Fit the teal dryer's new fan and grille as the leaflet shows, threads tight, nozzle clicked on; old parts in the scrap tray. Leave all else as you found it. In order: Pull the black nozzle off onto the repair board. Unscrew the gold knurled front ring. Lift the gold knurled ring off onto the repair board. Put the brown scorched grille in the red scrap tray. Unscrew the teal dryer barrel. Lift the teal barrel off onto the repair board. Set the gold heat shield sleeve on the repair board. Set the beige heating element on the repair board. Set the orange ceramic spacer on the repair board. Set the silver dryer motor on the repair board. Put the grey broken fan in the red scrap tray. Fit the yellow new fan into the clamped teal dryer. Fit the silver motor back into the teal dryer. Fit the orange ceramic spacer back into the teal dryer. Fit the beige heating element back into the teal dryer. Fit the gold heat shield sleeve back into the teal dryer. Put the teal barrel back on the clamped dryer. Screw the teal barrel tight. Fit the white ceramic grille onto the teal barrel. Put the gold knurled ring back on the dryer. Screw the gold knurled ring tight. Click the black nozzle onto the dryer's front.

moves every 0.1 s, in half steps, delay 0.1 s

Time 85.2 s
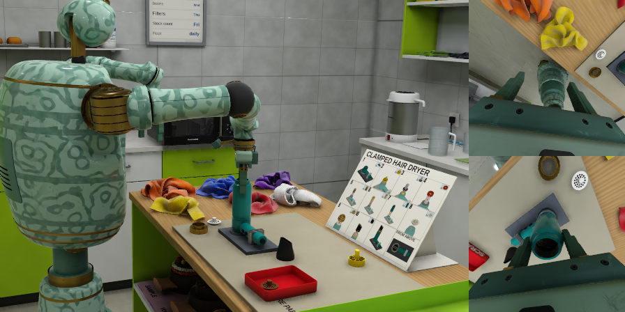C511 R508618700500600500494500600059e502540631 L430590758500600501574500433086e362531783

R498496499500500500500
hold
hold
R500476500
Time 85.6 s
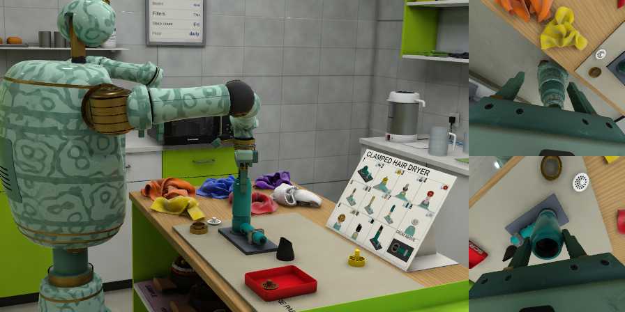C511 R508618700500600500493500600059e502539631 L430590758500600501574500433086e362531783

R500450500
R498432499
R498424499
R498422499
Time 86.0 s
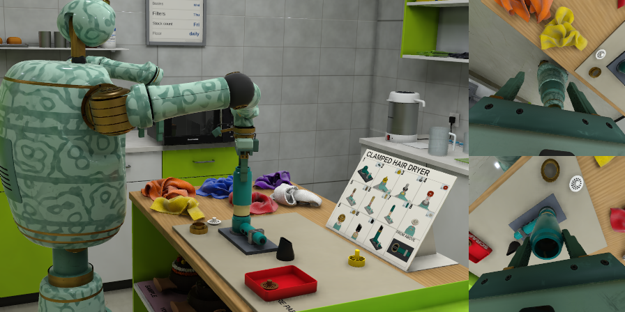C511 R508607700500600500493500600059e502534630 L430590758500600501574500433086e362531783

R497428497500502500500
R484444484500516500500
R470464469500530500500
R463482460500534500500
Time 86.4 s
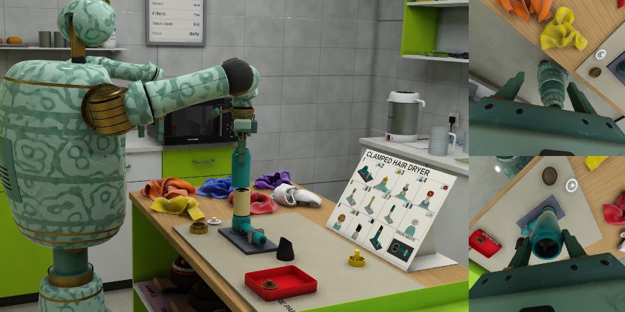C511 R506593698500600500501500600059e501525627 L430590758500600500574500433086e362531783

R460496457499536502500
R462510457499536502500e511510461
R463522460500536500500
R465534465500536500500
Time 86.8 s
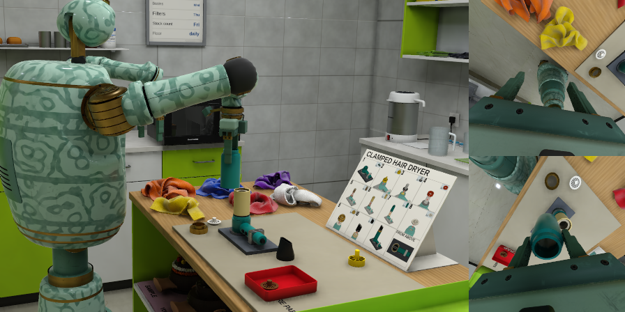C511 R498594689500600500528500596059e503524618 L430590758500600500574500433086e362531783

R470542469500536500500
R475550475499536502500
R482552479500536500500
R485556482498536499500
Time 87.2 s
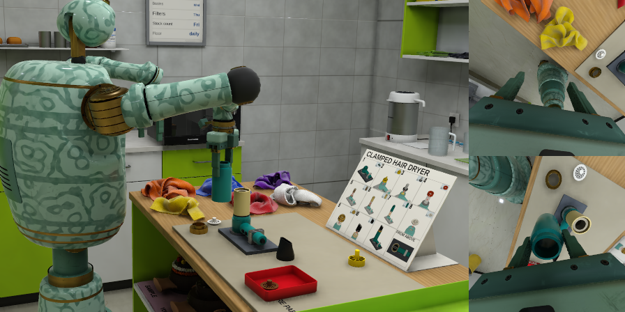C511 R492603682500600500553500585059e505529613 L430590758500600500574500433086e362531783

R486556487500536500500
R489558490500536500500
R492558491500536500500
R494560494500536500500
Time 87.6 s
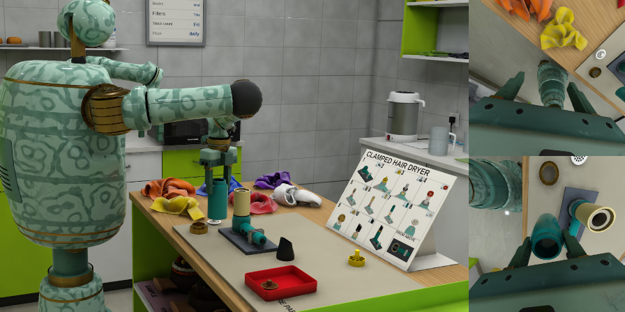C511 R490616680500600500574500567059e506537612 L430590758500600501574500433086e362531783

R496560494501536498500
R498558495501536498500
R499556497500534500500
R498546499500520500500
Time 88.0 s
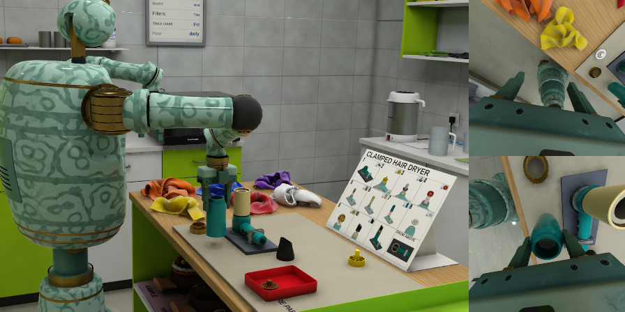C511 R489629679500600500589500545059e506547613 L430590758500600501574500433086e362531783

R498536499
R498524499
R498514499
hold
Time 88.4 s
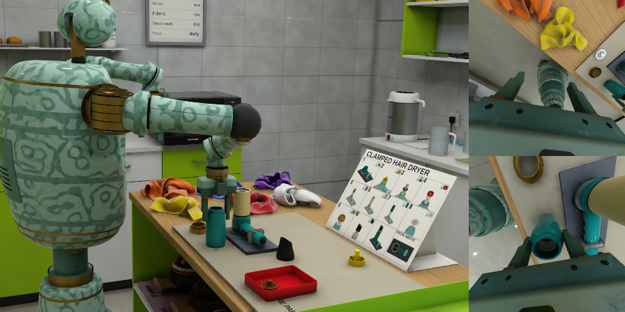C511 R489636679500600500592500540059e506552614 L430590758500600501574500433086e362531783

hold
R500508500500500500500
hold
R500506500500500500514
R500502500
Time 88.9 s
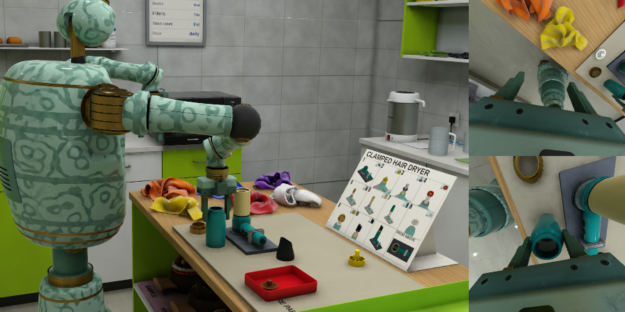C511 R489636679500600500592500539059e506553614 L430590757500600501574500433086e362531783

R500498500
hold
R498496499
hold
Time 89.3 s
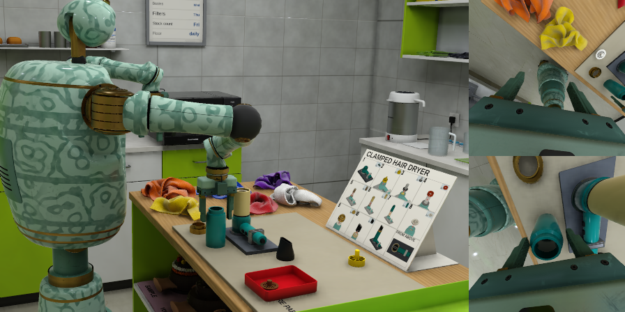C511 R489636679500600500592500539073e506552614 L430590758500600501574500433086e362531783

hold
hold
hold
R498452499
R501406503500500500503
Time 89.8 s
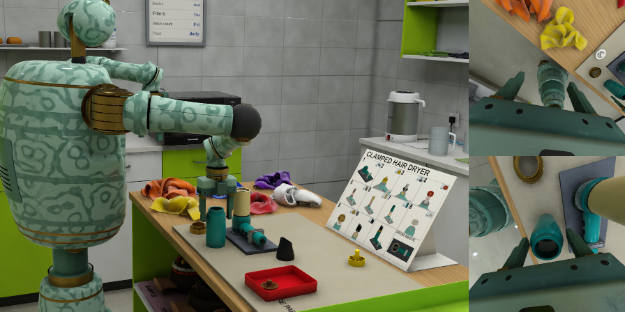C511 R489636679500600500592500539073e506552614 L430590758500600501574500433086e362531783

R514396515
R530410531500500500503
R550434553
R563456568
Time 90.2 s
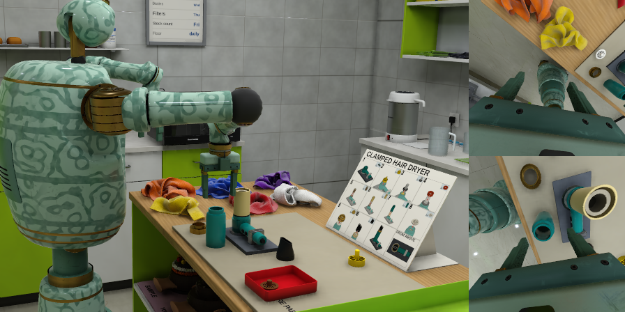C511 R492616682500600500592500540078e506541613 L430590757500600501574500433086e362531783

R565478569
R559496562
R541508541
R521512520
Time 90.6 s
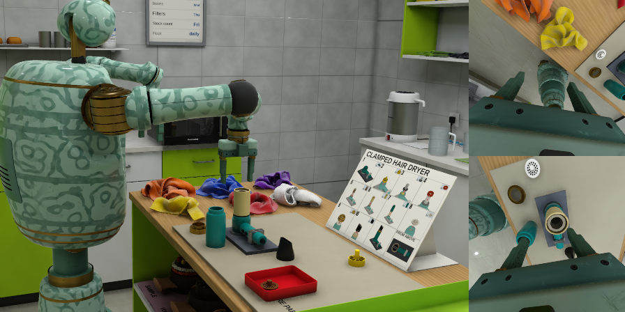C511 R505611697499600500592501540078e504539625 L430590758500600501574500433086e362531783

R510510508
R505506504
hold
hold
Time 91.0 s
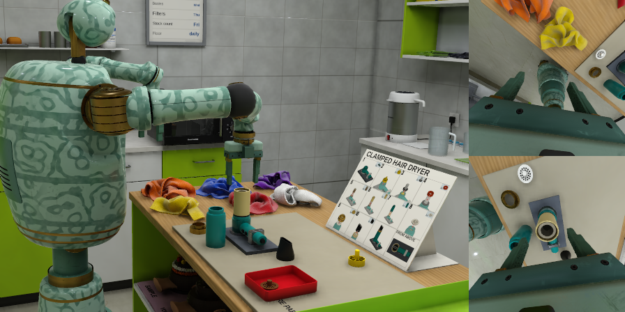C511 R508613700500600500592500540078e503541629 L430590758500600501574500433086e362531783

R498500499
hold
hold
R498528499
R497554501
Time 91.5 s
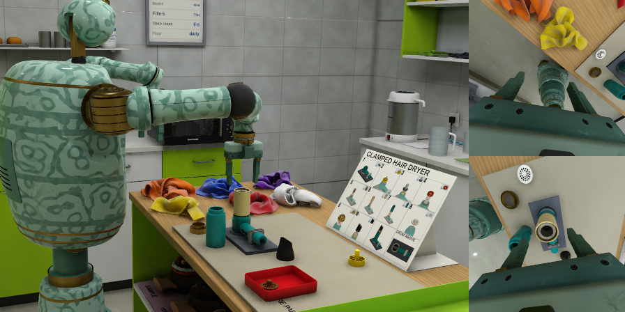C511 R508613700500600500592500540078e503541629 L430590758500600501574500433086e362531783

R500556500
R500542500
R498522499501500498500
hold
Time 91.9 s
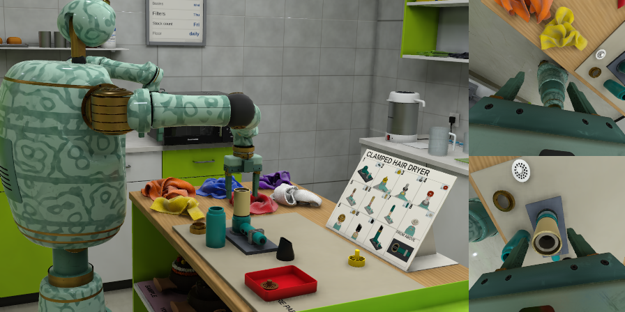C511 R508624700500600500592500540078e502547630 L430590758500600501574500433086e362531783

hold
R500500500500500500470
hold
hold
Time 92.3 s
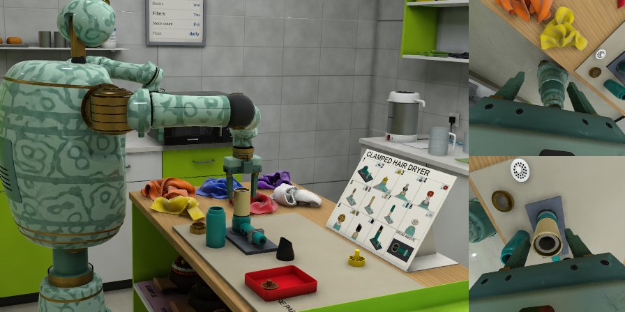C511 R508625700500600500592500539054e502548631 L430590758500600501574500433086e362531783

hold
hold
R498498499500500500496
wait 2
R500464500
R500426500
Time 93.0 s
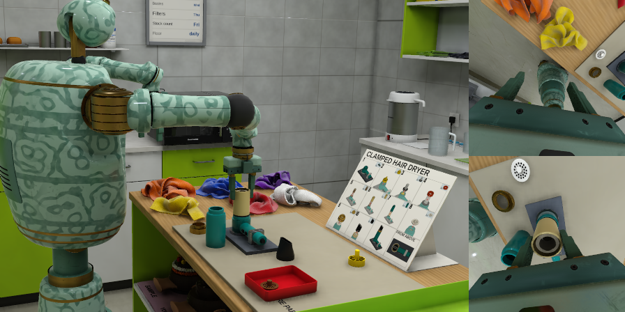C511 R508624700500600500592500539051e502548631 L430590758500600501574500433086e362531783

R500402500
R498396493
R493408472
R485424446
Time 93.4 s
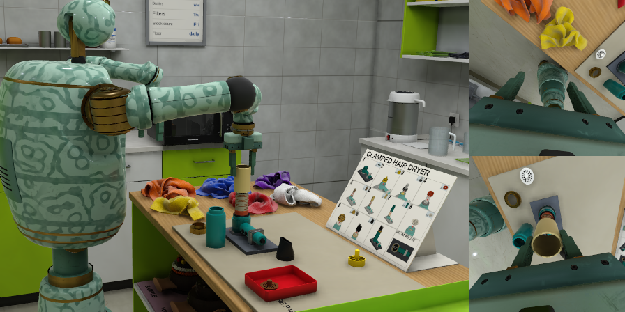C511 R508603699501600500592499540051e503536628 L430590758500600500574500433086e362531783

R478442421
R476456403
R473488398
R473520400
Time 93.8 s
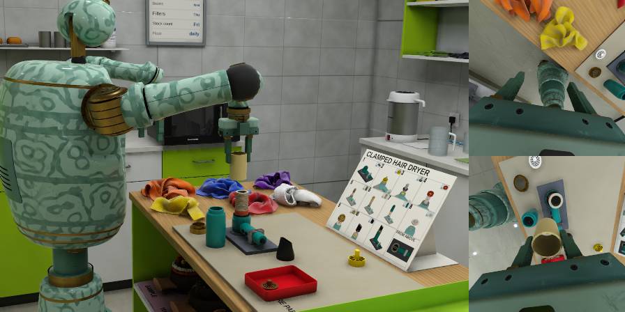C511 R504592682501600501592499540051e504527612 L430590758500600500574500433086e362531783

R477556414
R481584430
R485600451499500502500
R488604466
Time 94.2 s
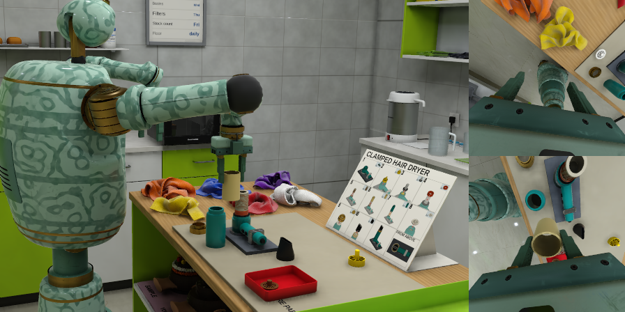C511 R499606665501600500592499540051e505533595 L430590758500600500574500433086e362531783

R493608477
R495610484
R497604490
R498594495
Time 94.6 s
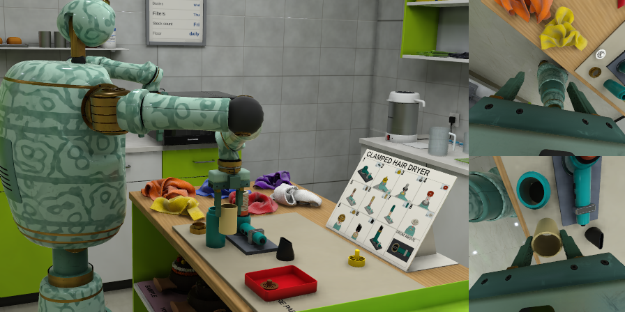C511 R498629660500600500592500540051e506545593 L430590758500600501574500433086e362531783

R499568497
R501542498
R501522498
R500514500
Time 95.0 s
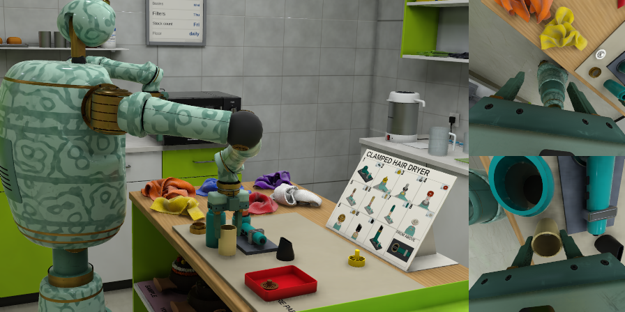C511 R498643660500600500592500540051e506554595 L430590758500600501574500433086e362531783

hold
hold
hold
R500502500500500500514
R500500500
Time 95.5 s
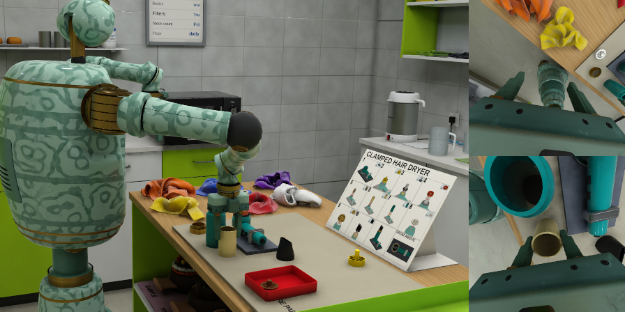C511 R498643660500600500592500540051e506555595 L430590758500600501574500433086e362531783

hold
R498496499
hold
hold
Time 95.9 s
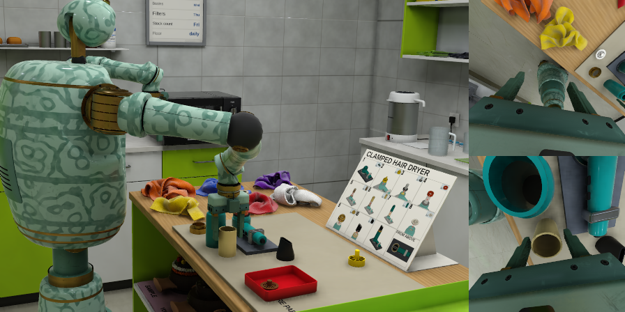C511 R498643660500600500592500540065e506555595 L430590758500600501574500433086e362531783

hold
hold
R500462500
R499424502
R502408511
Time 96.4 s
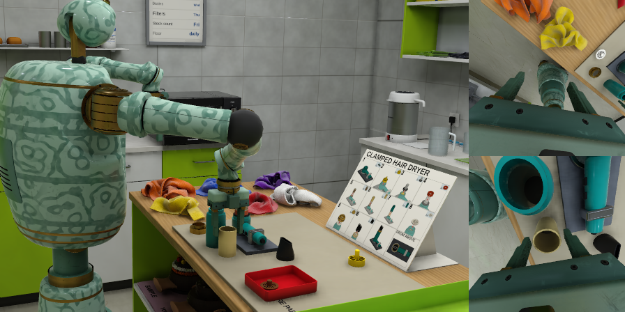C511 R498638660500600500592500539065e506553595 L430590758500600501574500433086e362531783

R505410523
R510416544
R517428563
R520444579
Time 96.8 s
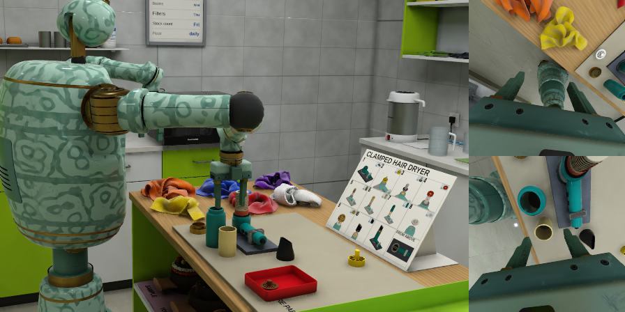C511 R500619667500600500592499540065e506543596 L430590757500600501574500433086e362531783

R523458588
R524474591
R523486592
R520500583
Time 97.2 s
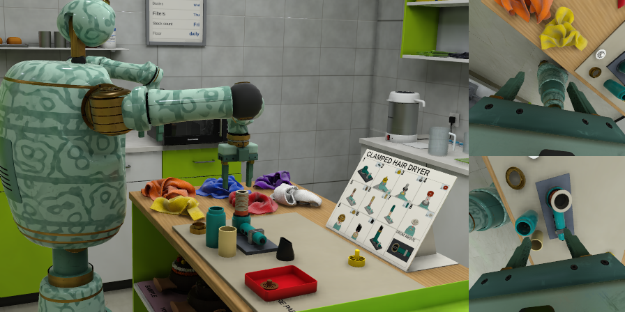C511 R505611686500600500592500540065e506539613 L430590758500600501574500433086e362531783

R518508572
R512514544
R507516522
R504512508
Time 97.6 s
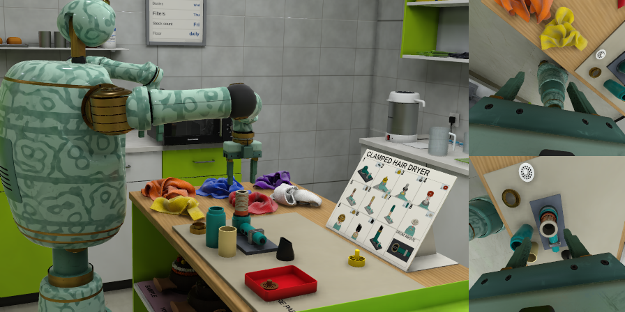C511 R508613699499600500592501540065e503541628 L430590758500600501574500433086e362531783

R501504503
R499502502
R500500500500500500500
hold
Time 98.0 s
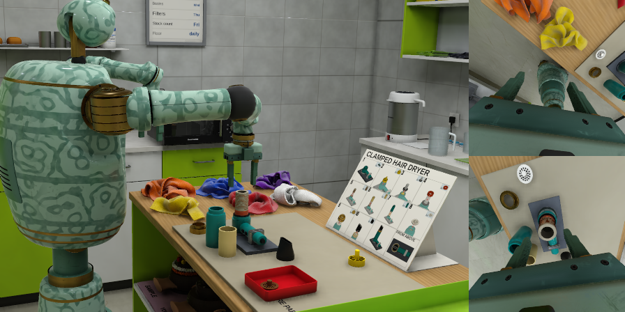C511 R508614700500600500592500540065e503542629 L430590758500600501574500433086e362531783

hold
hold
hold
R500526500
R500552500
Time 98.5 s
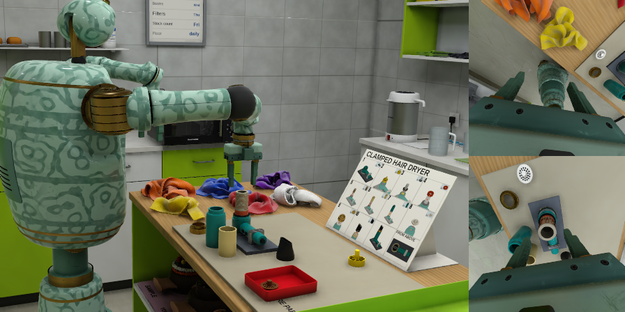C511 R508615700500600500592500540065e503542629 L430590758500600501574500433086e362531783

R500554500
R500540500
R499520497
R499506497
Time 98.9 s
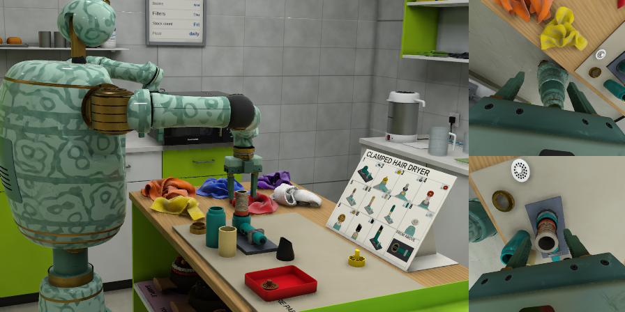C511 R508625700500600500592500540065e502548630 L430590758500600501574500433086e362531783

hold
R500498500500500500471
hold
hold
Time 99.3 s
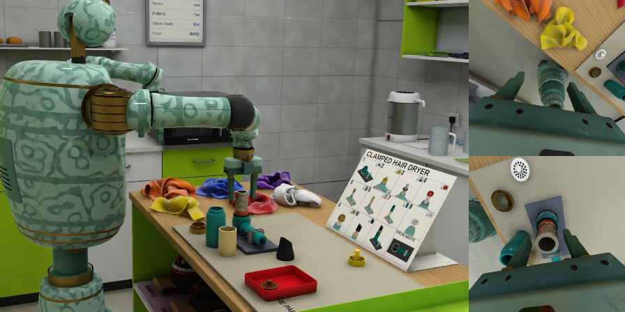C511 R508625700500600500592500540047e502549630 L430590758500600501574500433086e362531783

hold
hold
R498500499501500498495
hold
R500500500500500500500
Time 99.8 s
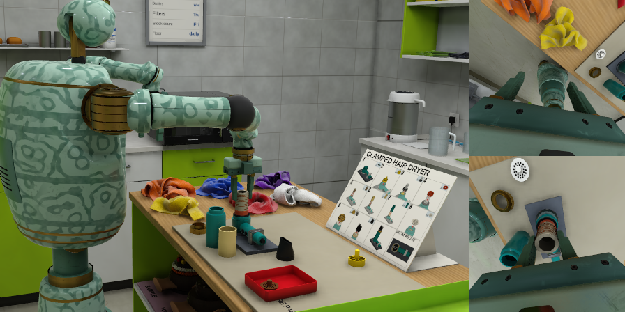C511 R508625700500600500592500540040e502549630 L430590758500600501574500433086e362531783

hold
hold
hold
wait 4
R500460500
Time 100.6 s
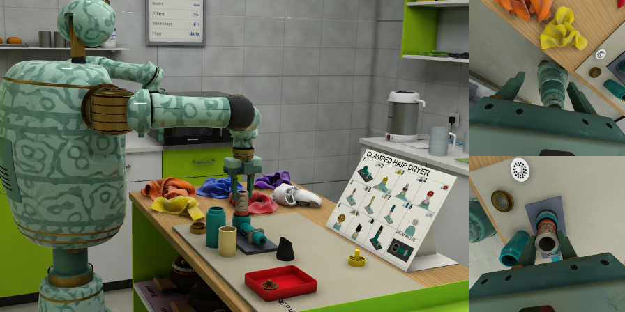C511 R508625700500600500592500540040e502549630 L430590758500600501574500433086e362531783

R499424496
R500426475
R502454450
R507476422
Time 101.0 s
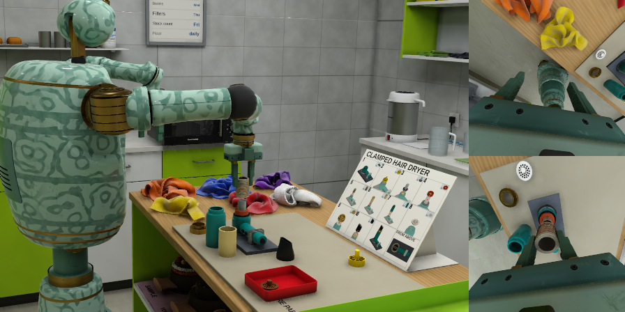C511 R508613697501600500592499540040e503541627 L430590758500600500574500433086e362531783

R508492403
R508506397
R508516397
R506526401
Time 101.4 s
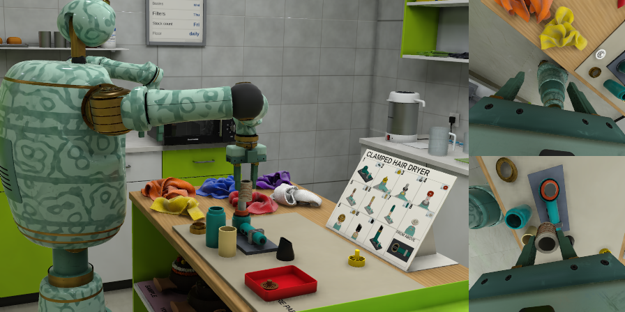C511 R511612676501600501592499540040e506538608 L430590758500600500574500433086e362531783

R505538405499500502500
R504550413
R506562420
R504574432
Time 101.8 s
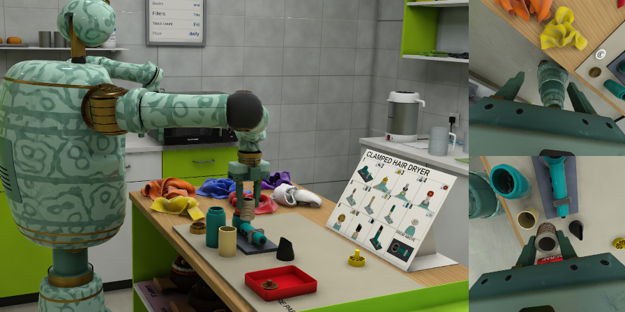C511 R512621657500600500592500540040e505542589 L430590758500600500574500433086e362531783

R503582448
R503586467
R500582481
R501562492
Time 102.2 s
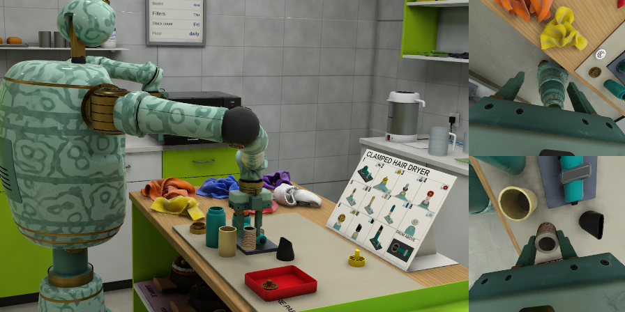C511 R513640647500600500592500540040e504550582 L430590758500600501574500433086e362531783

R501538498
R500522500
R498512499
R498508499
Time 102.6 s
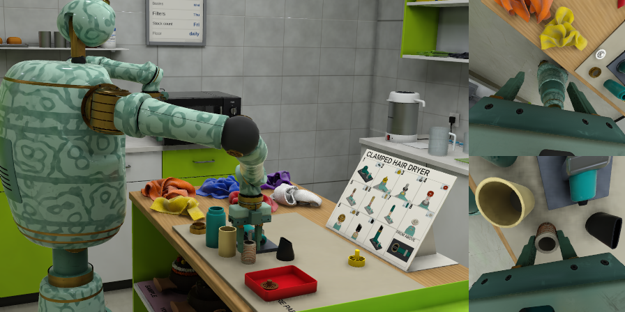C511 R513647646500600500592500539040e503555584 L430590758500600501574500433086e362531783

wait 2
R498504499500500500514
R498502499
R498500499
hold
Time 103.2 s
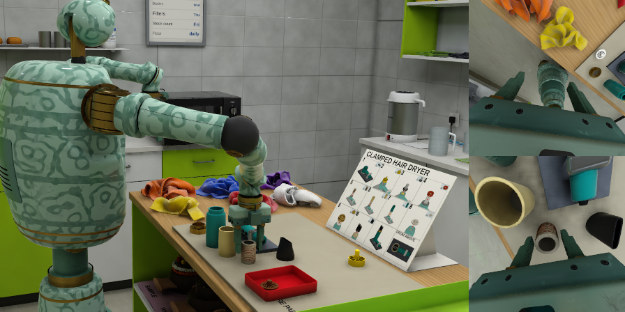C511 R513648646500600500592500539054e503556584 L430590758500600501574500433086e362531783

hold
R500498500
hold
hold
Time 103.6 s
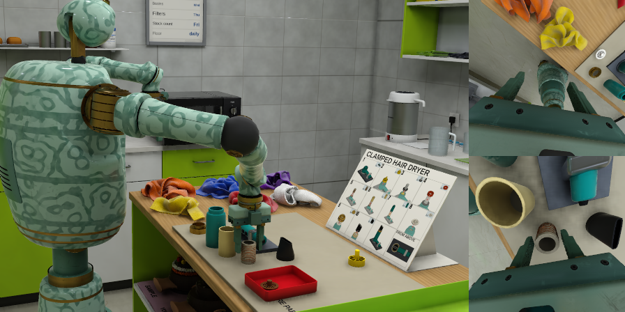C511 R513647646500600500592500539054e503556584 L430590758500600501574500433086e362531783

hold
R498464499e501474496
R499428502500500500503
R500410513
R497410528499502502504
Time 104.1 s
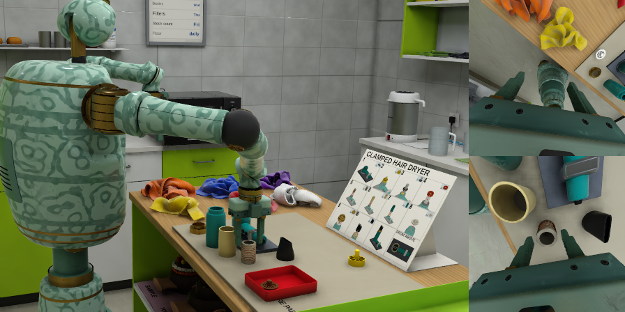C511 R513640646501600501592499540057e503551582 L430590758500600501574500433086e362531783

R495418551
R493430571498500499503
R493448584
R492462592500500500504
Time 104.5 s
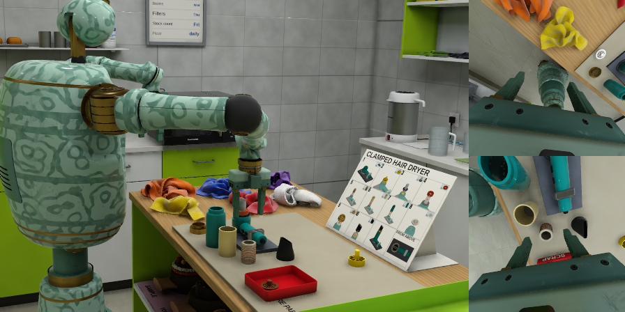C511 R512622657500600500592500539064e505543588 L430590757500600501574500433086e362531783

R492472597
R494482599
R491492601
R489500600
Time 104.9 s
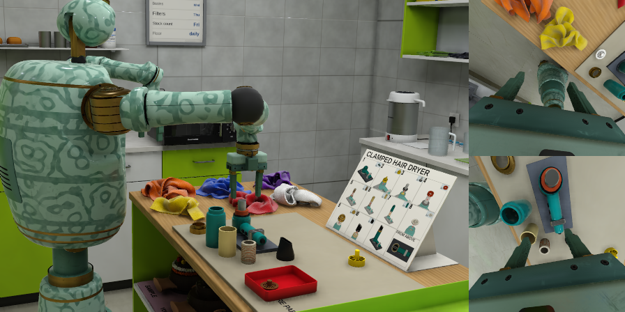C511 R510616677500600500592500539068e507541607 L430590758500600501574500433086e362531783

R491512588
R494520572
R497522546
R499518521
